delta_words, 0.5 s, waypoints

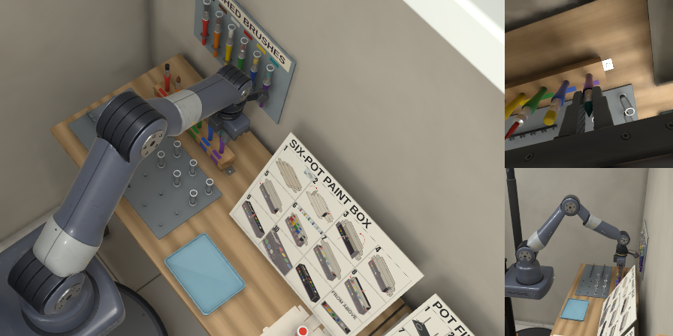R 87 1378 776, 0 100 0, 64 0 -77, 12. Base. Camera 1509, 10 89 45, 99 -11 0

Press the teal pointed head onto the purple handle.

R right 0 tipaway 0 open 14
